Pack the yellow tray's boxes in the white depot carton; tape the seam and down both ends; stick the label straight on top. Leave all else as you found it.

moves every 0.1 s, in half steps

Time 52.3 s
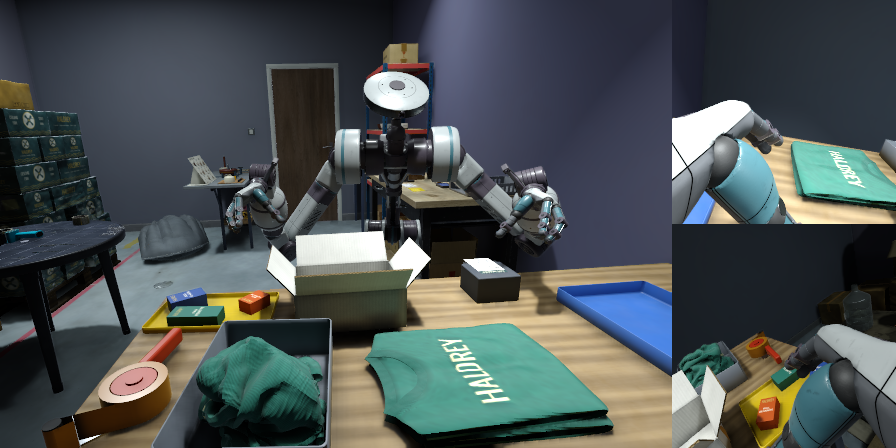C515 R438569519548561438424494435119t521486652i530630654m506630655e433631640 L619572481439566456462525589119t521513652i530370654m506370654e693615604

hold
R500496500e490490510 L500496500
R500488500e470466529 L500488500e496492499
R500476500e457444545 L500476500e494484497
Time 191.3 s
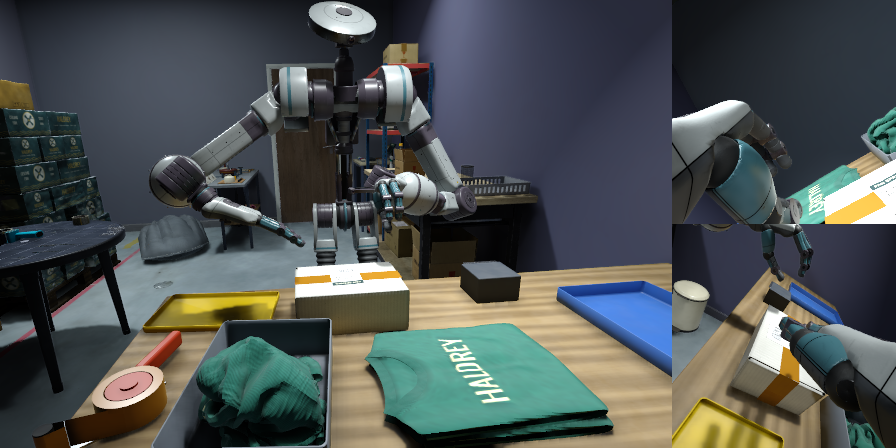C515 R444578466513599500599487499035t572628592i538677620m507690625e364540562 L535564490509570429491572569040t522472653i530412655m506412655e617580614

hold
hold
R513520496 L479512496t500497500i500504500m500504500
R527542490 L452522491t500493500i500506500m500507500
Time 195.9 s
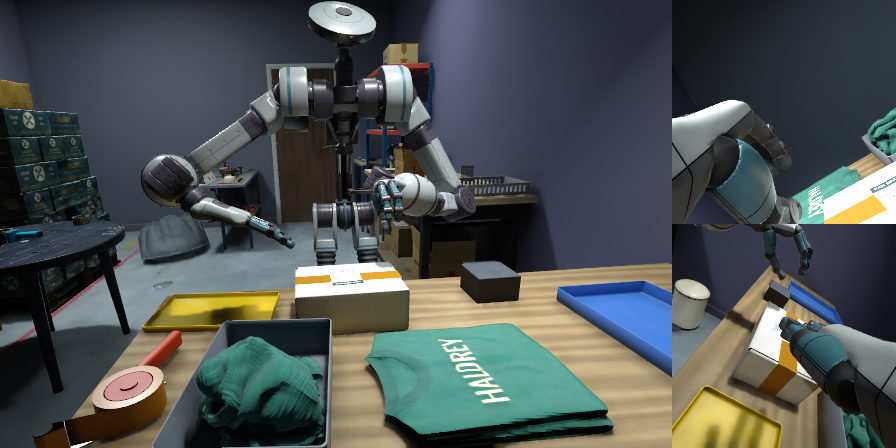C515 R439578464513599500599487499035t572628592i537677619m507690626e363538562 L534564488509569429492572569040t521472654i530412655m506412655e616580613

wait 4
R501500501
hold
hold
hold
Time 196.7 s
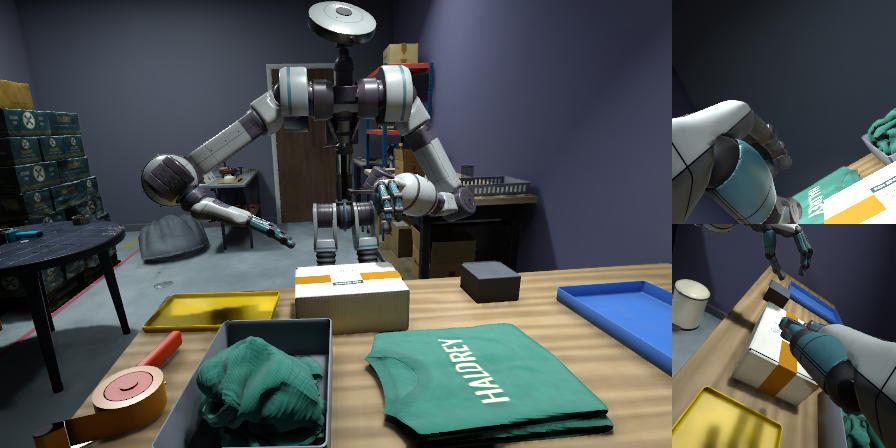C515 R439578464513599500599487499035t572628592i537677619m507690626e363539562 L534564488509569429492572569040t521472654i530412655m506412655e616580613

hold
hold
hold
hold
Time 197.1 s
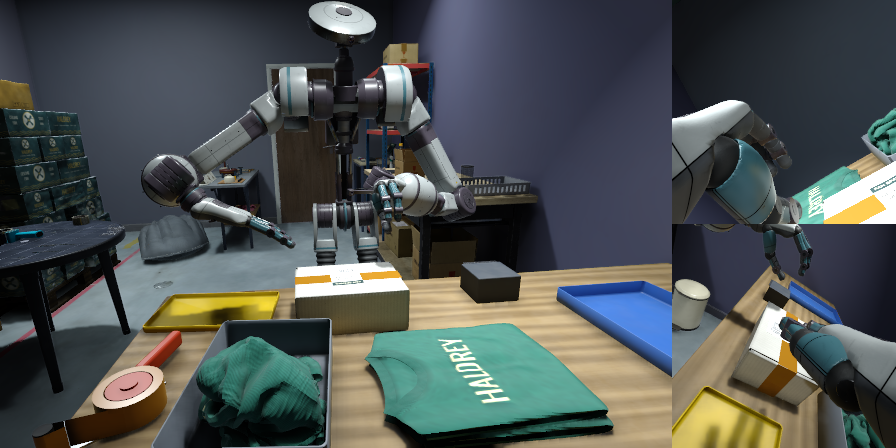C515 R439578464513599500599487499035t572628592i537677619m507690626e363539562 L534564488509569429492572569040t521472654i530412655m506412655e616580613

done
